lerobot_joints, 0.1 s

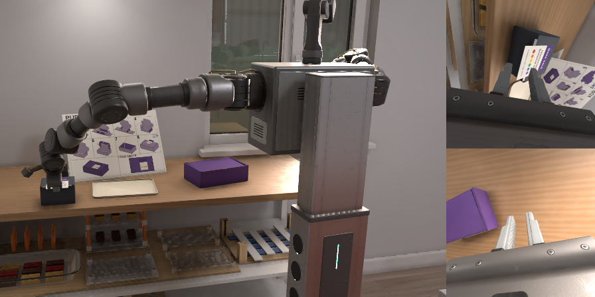R joints 103 31 -111 118 -60 -21 -7, 551 -161 190, 42 17 -89, 4 -98 -17, 20. L joints 88 95 -130 70 -3 27 -7, 403 779 100, 71 -6 -70, 70 -5 72, 30. Torso joints 759. Base. Camera -1327 832 647, 90 -35 -24, -36 -93 3
{"right_j1.pos": 103.0, "right_j2.pos": 30.8, "right_j3.pos": -111.1, "right_j4.pos": 117.6, "right_j5.pos": -59.6, "right_j6.pos": -20.8, "right_j7.pos": -7.1, "right_grip.pos": 18, "left_j1.pos": 88.3, "left_j2.pos": 94.9, "left_j3.pos": -130.1, "left_j4.pos": 70.1, "left_j5.pos": -3.0, "left_j6.pos": 26.8, "left_j7.pos": -7.2, "left_grip.pos": 27, "t1.pos": 759.2, "forward.pos": 0.0, "left.pos": 0.0, "turn_left.pos": 0.0}

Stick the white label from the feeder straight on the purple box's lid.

{"right_j1.pos": 103.0, "right_j2.pos": 30.9, "right_j3.pos": -111.1, "right_j4.pos": 117.6, "right_j5.pos": -59.6, "right_j6.pos": -20.8, "right_j7.pos": -7.1, "right_grip.pos": 18, "left_j1.pos": 88.1, "left_j2.pos": 93.9, "left_j3.pos": -131.2, "left_j4.pos": 69.6, "left_j5.pos": -1.6, "left_j6.pos": 26.6, "left_j7.pos": -5.8, "left_grip.pos": 27, "t1.pos": 759.1, "forward.pos": 0.0, "left.pos": 0.0, "turn_left.pos": 0.0}
